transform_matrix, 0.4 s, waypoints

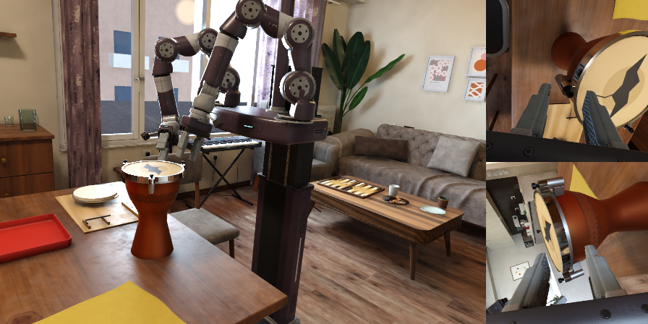R 373 -127 286, 58 72 -38, -23 -30 -93, 46. L 348 -5 305, 32 -1 -95, 95 -1 32, 42. Base. Camera 945 935 575, -65 -72 -24, -75 65 8
right matrix: 0.783 -0.226 0.579 0.373 -0.621 -0.300 0.724 -0.127 0.010 -0.927 -0.375 0.286; gripper: 0.046
left matrix: 0.010 0.946 0.324 0.348 1.000 -0.008 -0.007 -0.005 -0.004 0.324 -0.946 0.305; gripper: 0.042
base: 0.000 0.000 0.000

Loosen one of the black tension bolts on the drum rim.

left matrix: 0.000 0.950 0.313 0.360 1.000 0.003 -0.009 -0.007 -0.010 0.313 -0.950 0.281
